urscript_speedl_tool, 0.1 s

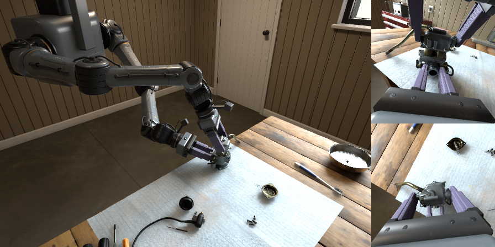R 125 521 734, 44 89 -11, -23 0 -97, 82. L 82 590 750, 91 26 -33, -34 0 -94, 29. Base. Camera 1550, -1 51 86, 100 2 0

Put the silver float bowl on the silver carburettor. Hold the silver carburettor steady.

speedl(in_tool([-0.001, 0.011, 0.022, 0.00, 0.00, 0.00]), a=5) # right
rq_move(60) # right
speedl(in_tool([0.000, 0.000, 0.000, 0.00, 0.00, 0.00]), a=5) # left
rq_move(255) # left
set_base([0.000, 0.000, 0.00])
